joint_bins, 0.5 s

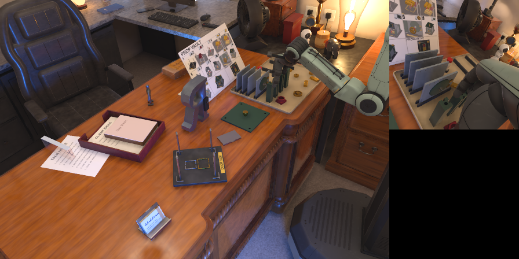R joints 18 -3 121 -25 -87 57, 499 -205 161, 22 5 -98, 25 -97 1, 49, tips 20 8 150, 20 100 150, 8 52 89, -14 48 79. Torso joints 728. Base. Camera 272 1117 983, 35 -68 -65, -91 -40 -8

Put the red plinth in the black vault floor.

138 121 130 127 133 143 90 128 134 128 128 122 128 128 128 128 128 128 128 128 128 128 128
